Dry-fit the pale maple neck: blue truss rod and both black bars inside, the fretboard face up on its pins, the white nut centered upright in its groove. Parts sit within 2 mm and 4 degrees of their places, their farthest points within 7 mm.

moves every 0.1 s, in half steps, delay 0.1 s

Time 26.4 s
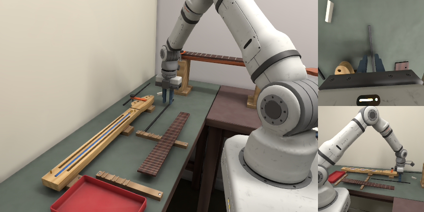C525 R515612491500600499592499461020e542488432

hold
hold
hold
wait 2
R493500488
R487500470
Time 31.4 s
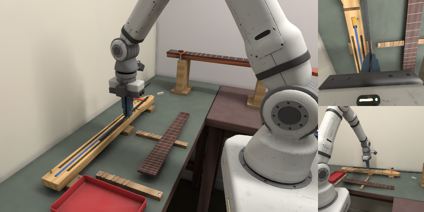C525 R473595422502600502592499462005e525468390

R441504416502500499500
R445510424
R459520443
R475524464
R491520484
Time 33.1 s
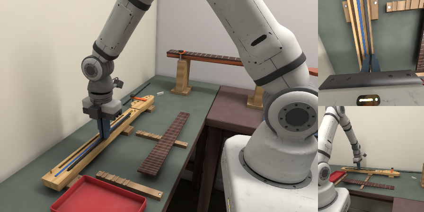C525 R460603404501600502592500462005e514473383

R496502501
R497500500
R500500497
R501502494498502501500
R500504497497500502500
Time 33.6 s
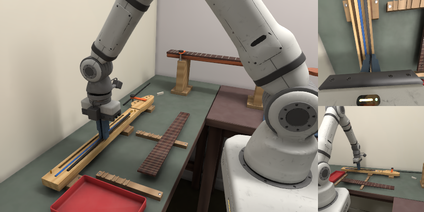C525 R460604404501600503592500461005e513474382

R500504500497500502500
R500504500496500501500
R500504500
hold
hold
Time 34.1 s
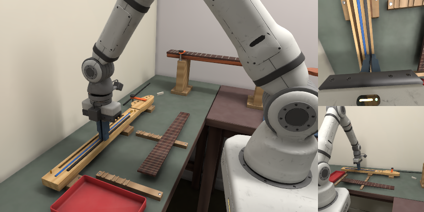C525 R459605404500600500592500462005e513474383

R502500499500500500510
R502500499500500500509
hold
hold
hold
hold
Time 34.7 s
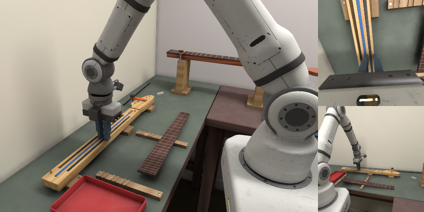C525 R460605404500600500592500462014e513474383

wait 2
R500482503
R501466512500500500506
R504458542
R509464574
R510480598
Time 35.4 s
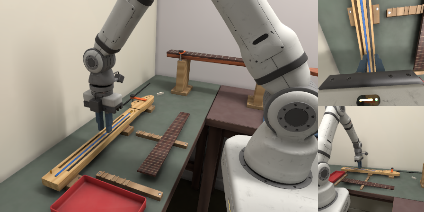C525 R460598412500600500592500462020e518471386

R510492606500498500500
R511498607
R511500607
R511500607500498500500
R511500607
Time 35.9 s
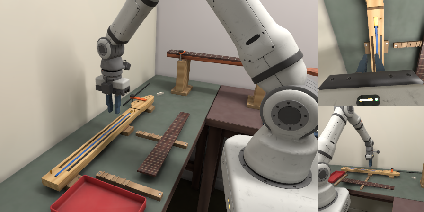C525 R463596443500600499593500463020e519477400

R511500607
R511500607
R511500607
R511500607500498500500
R511500607
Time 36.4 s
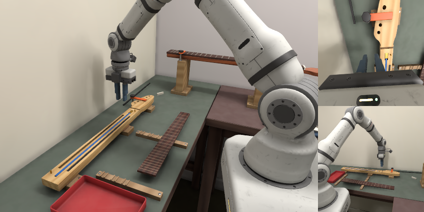C525 R466596469500600499593499464020e520486415

R510500606
R512502604
R513502606503498500500
R511506607
R510516603
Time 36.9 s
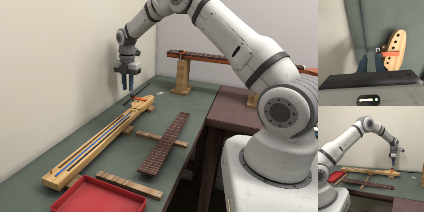C525 R469597500500600499594500465020e520502430

R508542580
R506562554
R502560526
R499546508
R500526500
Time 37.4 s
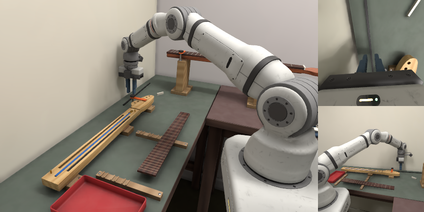C525 R470611510500600499594500465020e519519439

R499514498500498500500
hold
R500500500500500500500
hold
hold
hold
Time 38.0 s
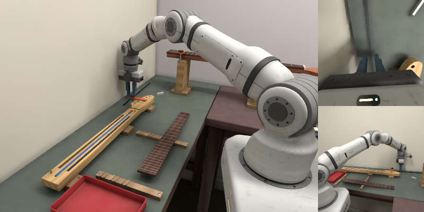C525 R470612510500600499594500466020e519520439

R502508499
R503516500
R503518500
R500514500
R500508500
hold
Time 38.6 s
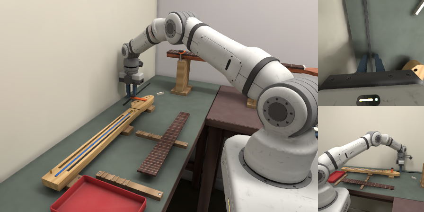C525 R470615510500600499594500466020e519522440

hold
R500498500500500500480
hold
hold
hold
hold
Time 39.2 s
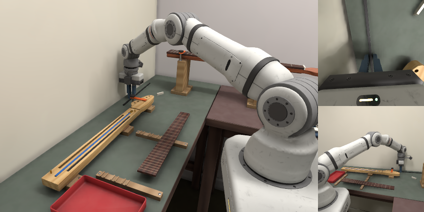C525 R470615510500600499594500466006e519522440

hold
hold
hold
R500480500
R500456497
R500426493
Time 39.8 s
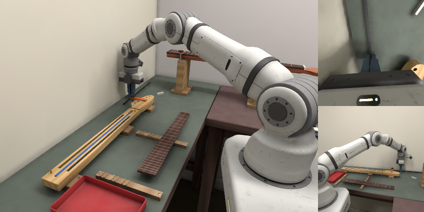C525 R470611510500600499594500466005e519520439

R497410482
R490424450
R484452417
R478476396502502499500
R478490391
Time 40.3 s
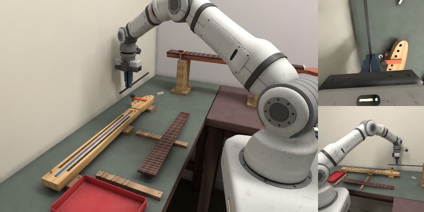C525 R467595494500600500594500465005e520500428

R479498390
R479500390
R478500389500502500500
R478500389
R479498390
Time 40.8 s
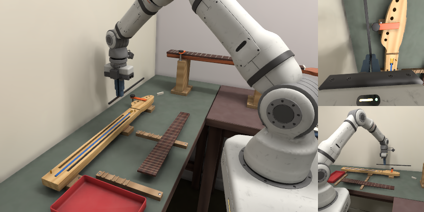C525 R461595464500600501593500464005e518485412

R479498390
R478498391500502500500
R478500391502502499500
R479500390
R478498389
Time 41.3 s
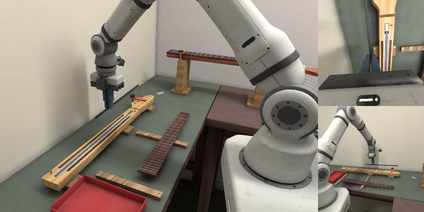C525 R456595435501600502593500463005e515478397

R476498390
R478500391
R478500391500502500500
R479500390
R480504392
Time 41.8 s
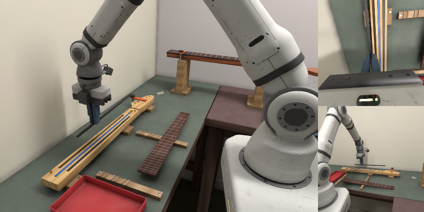C525 R449595403501600503593500462005e513474382

R479510400500502500500
R484520427
R490528454
R497524480
R499516496
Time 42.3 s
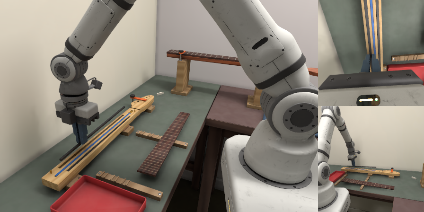C525 R446600389502600503592500461005e509476374

R500506500
hold
hold
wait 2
R500508500
R499516498502500499500
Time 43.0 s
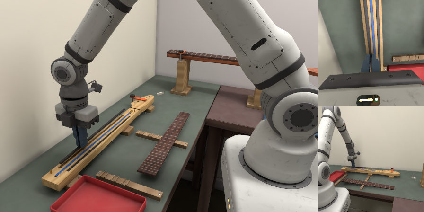C525 R446602389501600503592500461005e508476375

R499516498
R499510498
hold
R499500498
R498500497
